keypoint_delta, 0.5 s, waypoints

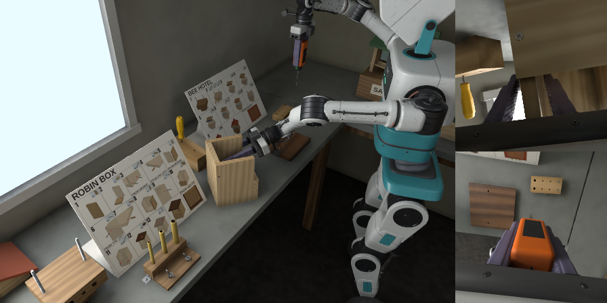R 304 655 1497, 0 100 0, 62 0 79, 42. L -20 876 1108, -90 34 -27, 28 -2 -96, 44. Base. Camera 985, -1 61 79, 100 1 0

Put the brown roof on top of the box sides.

R500499500507499508495499492 L610459543508511496502502494 B500500500
